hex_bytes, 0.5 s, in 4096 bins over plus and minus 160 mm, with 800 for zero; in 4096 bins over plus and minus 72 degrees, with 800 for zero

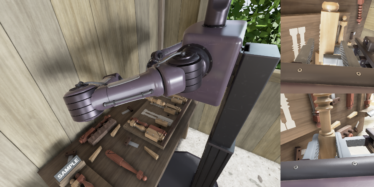R -18 551 738, -39 70 -59, -39 -71 -59, 29. L -56 539 738, 39 71 59, 40 -71 59, 50. Base. Camera 1546, -4 59 81, 100 6 0

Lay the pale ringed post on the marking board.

802805803800800800FFF7F98016F08008008008B1800800800
